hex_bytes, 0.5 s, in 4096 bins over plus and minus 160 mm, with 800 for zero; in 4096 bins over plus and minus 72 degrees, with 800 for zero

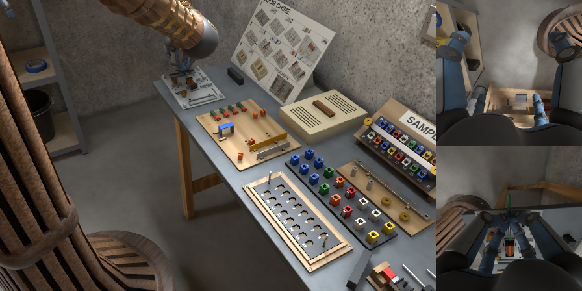R -150 754 1329, -1 100 3, 93 2 -36, 2, tips 0 -10 178, 11 1 178, 1 12 178, -12 0 178. L -839 512 1305, 0 100 0, 98 0 -21, 195, tips 0 110 179, 110 0 179, 0 -110 179, -110 0 179. Base. Camera 788, 0 66 75, 100 0 0

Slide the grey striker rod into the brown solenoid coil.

79D8537F5800800800FFF8008008008008008008008008008008008007FF8007FF800800800000800800800800800800800800800800800800800800800
